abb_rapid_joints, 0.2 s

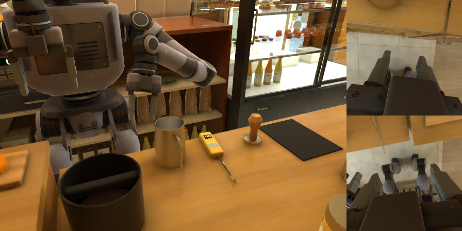R joints 113 16 -92 86 -69 96 -109, 432 -52 1026, 0 0 -100, 0 -100 0, 94. L joints 41 42 -40 136 55 -101 63, 379 161 878, 36 -23 -90, -11 -97 21, 51. Torso joints 304. Camera 1041 24 1221, -84 30 -46, 35 94 -3
T_ROB_R: MoveAbsJ [112.7,16.2,-91.5,85.8,-68.6,96.3,-109.5], vmax, fine, tool0;
T_ROB_R: g_MoveTo 94.0;
T_ROB_L: MoveAbsJ [41.1,42.4,-40.4,135.9,55.5,-100.7,62.8], vmax, fine, tool0;
T_ROB_L: g_MoveTo 51.0;
Set_torso [304.0];

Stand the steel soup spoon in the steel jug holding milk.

T_ROB_R: MoveAbsJ [112.7,16.3,-91.5,85.8,-68.5,96.4,-109.5], vmax, fine, tool0;
T_ROB_L: MoveAbsJ [46.1,31.9,-53.1,133.7,40.1,-104.1,69.5], vmax, fine, tool0;
T_ROB_L: g_MoveTo 45.4;
